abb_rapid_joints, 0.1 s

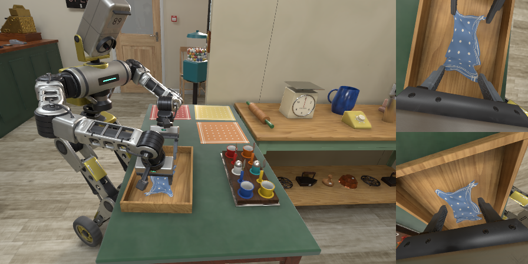R joints 88 36 -95 55 114 -88 -99, 543 -234 47, -18 34 -92, -90 -44 1, 73. L joints 62 2 -61 83 56 -87 2, 476 -105 51, 17 -36 -92, -91 -42 0, 77. Torso joints 288. Base. Camera 907 -696 543, -38 80 -46, 89 45 4
T_ROB_R: MoveAbsJ [87.6,35.7,-94.7,54.8,114.3,-87.6,-98.8], vmax, fine, tool0;
T_ROB_R: g_MoveTo 72.6;
T_ROB_L: MoveAbsJ [62.1,2.0,-60.8,82.5,55.5,-87.0,1.8], vmax, fine, tool0;
T_ROB_L: g_MoveTo 77.5;
Set_torso [288.3];
Set_base [0.0,0.0,0.0];

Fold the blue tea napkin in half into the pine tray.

T_ROB_R: MoveAbsJ [88.3,37.3,-96.1,60.2,117.5,-84.8,-95.2], vmax, fine, tool0;
T_ROB_R: g_MoveTo 69.6;
T_ROB_L: MoveAbsJ [61.3,2.5,-60.3,82.9,55.8,-84.9,-0.2], vmax, fine, tool0;
T_ROB_L: g_MoveTo 74.5;
Set_base [-0.2,0.0,0.0];
